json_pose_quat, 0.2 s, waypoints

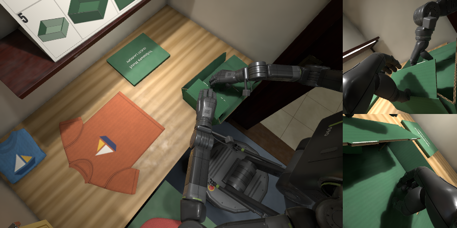R 445 -131 16, 3 2 -100, 93 38 3, 26, tips 17 31 122, 20 72 125, 4 72 125, -12 73 122, -28 75 110. L 429 18 114, 28 -56 -78, -36 69 -62, 56, tips 18 -17 124, 21 -88 125, 4 -88 125, -13 -89 122, -28 -92 108. Base. Camera 368 413 857, 19 -31 -93, -76 -64 6
{"right": {"position": [0.445, -0.131, 0.016], "rotation": [0.007, 0.559, 0.829, 0.016], "gripper": 0.026, "thumb": [0.017, 0.031, 0.122], "index": [0.020, 0.072, 0.125], "middle": [0.004, 0.072, 0.125], "ring": [-0.012, 0.073, 0.122], "little": [-0.028, 0.075, 0.110]}, "left": {"position": [0.429, 0.018, 0.114], "rotation": [0.073, -0.225, 0.917, -0.322], "gripper": 0.056, "thumb": [0.018, -0.017, 0.124], "index": [0.021, -0.088, 0.125], "middle": [0.004, -0.088, 0.125], "ring": [-0.013, -0.089, 0.122], "little": [-0.028, -0.092, 0.108]}, "base": [0.000, 0.000, 0.000]}

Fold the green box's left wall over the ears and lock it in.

{"right": {"position": [0.440, -0.133, 0.000], "rotation": [-0.002, 0.558, 0.830, -0.001], "gripper": 0.034, "thumb": [0.015, 0.022, 0.124], "index": [0.021, 0.071, 0.125], "ring": [-0.012, 0.074, 0.122], "little": [-0.027, 0.076, 0.109]}, "left": {"position": [0.432, 0.018, 0.094], "rotation": [0.066, -0.232, 0.931, -0.275], "gripper": 0.095, "thumb": [0.009, 0.020, 0.118], "index": [0.021, -0.089, 0.125], "middle": [0.004, -0.089, 0.125], "ring": [-0.013, -0.090, 0.122], "little": [-0.027, -0.092, 0.109]}}
